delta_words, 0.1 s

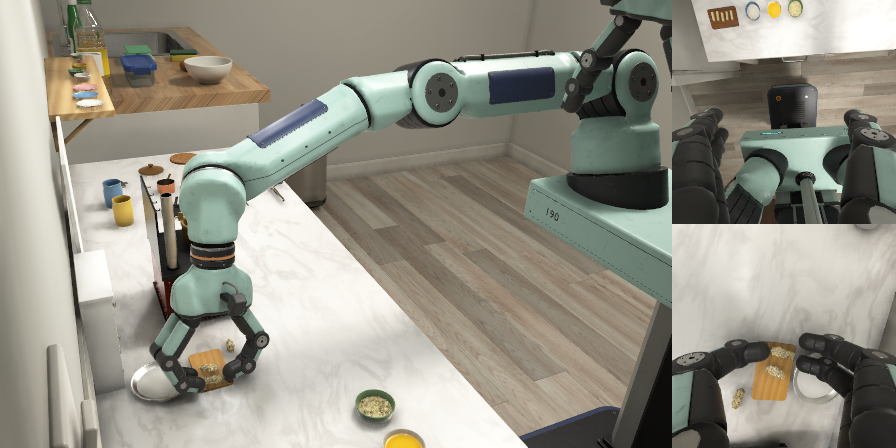R -157 600 666, -2 97 -25, -85 -15 -51, 32, tips 0 -28 158, 15 26 160, -15 26 160. L 354 198 687, 0 100 0, -41 0 91, 152, tips 0 92 177, 15 -91 178, -15 -91 178. Camera 613, 2 45 89, 100 -4 0

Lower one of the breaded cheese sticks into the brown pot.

R down 3 close 1i500500500m500499500 L right 0
